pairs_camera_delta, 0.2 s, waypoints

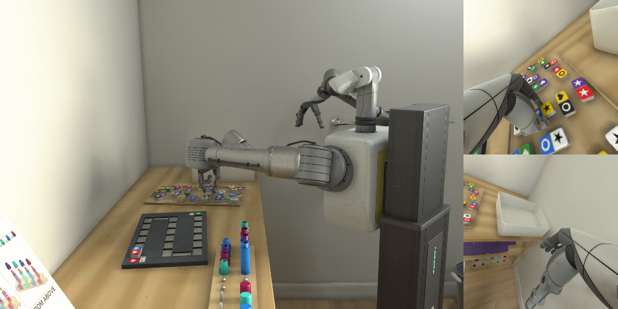R 353 -135 2027, 2 98 20, -72 -12 68, 104, tips 9 -10 133, 25 112 135, 7 113 135, -11 113 131. L -94 145 1852, 2 98 21, 100 0 -7, 9, tips 16 -33 134, 17 -70 135, 7 -47 74, -11 -44 65. Base. Camera 1349, -2 -98 -20

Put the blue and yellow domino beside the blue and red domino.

R: position x=+0 y=+0 z=+0 rotation rx=+0.1 ry=+0.0 rz=+0.0 | L: position x=-4 y=-19 z=-15 rotation rx=+0.0 ry=+0.0 rz=+0.0 grip=-9 thumb thumb_x=+1 thumb_y=-13 thumb_z=-4 index index_x=+2 index_y=+14 index_z=-4 middle middle_x=+0 middle_y=+0 middle_z=-3 ring ring_x=+0 ring_y=-1 ring_z=-3 | base forward=+0 left=+0 turn_left=+0.0
